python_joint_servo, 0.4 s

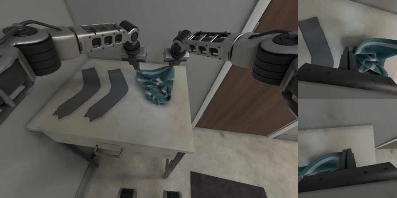R joints 90 9 -110 47 80 -46 42, 706 -90 225, 58 6 -81, 10 -99 0, 4. L joints 90 12 -101 50 85 -65 36, 652 95 228, 34 -4 -94, -9 -100 0, 2. Torso joints 412. Base. Head 3 49. Camera 118 4 587, 66 3 -75, 5 -100 0
right.servo_j([1.567, 0.159, -1.922, 0.814, 1.400, -0.802, 0.737])
right.gripper.move(0.004)
left.servo_j([1.565, 0.201, -1.765, 0.876, 1.488, -1.126, 0.633])
left.gripper.move(0.002)
torso.move(0.412)
base.move(0.000, 0.000, 0.000)
head.move(0.051, 0.850)

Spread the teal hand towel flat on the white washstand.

right.servo_j([1.727, 0.197, -1.907, 0.833, 1.491, -0.958, 0.736])
right.gripper.move(0.000)
left.servo_j([1.691, 0.195, -1.731, 0.863, 1.476, -1.145, 0.625])
left.gripper.move(0.000)
